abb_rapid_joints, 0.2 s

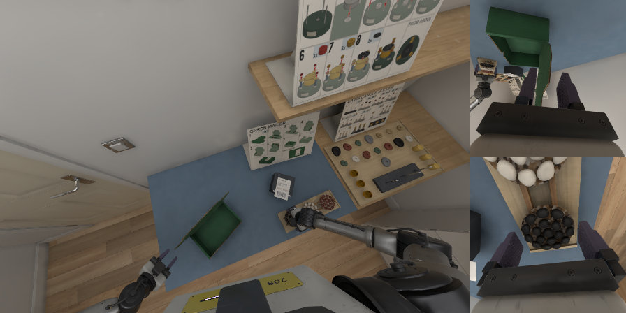R joints -10 52 -59 98 20 -49 -44, 143 -331 50, -1 0 -100, -98 -19 1, 94. L joints -9 74 -81 122 -57 -30 82, 115 292 201, 45 -44 -78, 77 63 9, 36. Torso joints 751. Base. Head -12 69. Camera 215 -11 975, 35 -7 -93, -20 -98 0
T_ROB_R: MoveAbsJ [-9.8,52.2,-58.8,98.2,20.3,-49.1,-43.9], vmax, fine, tool0;
T_ROB_R: g_MoveTo 94.0;
T_ROB_L: MoveAbsJ [-8.6,74.2,-80.5,121.8,-57.5,-29.8,81.6], vmax, fine, tool0;
T_ROB_L: g_MoveTo 35.9;
Set_torso [751.5];
Set_base [0.0,0.0,0.0];
Set_head [-11.5,68.8];

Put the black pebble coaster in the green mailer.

T_ROB_R: MoveAbsJ [-9.4,51.0,-59.1,95.8,20.2,-47.9,-44.5], vmax, fine, tool0;
Set_base [0.1,0.2,0.0];
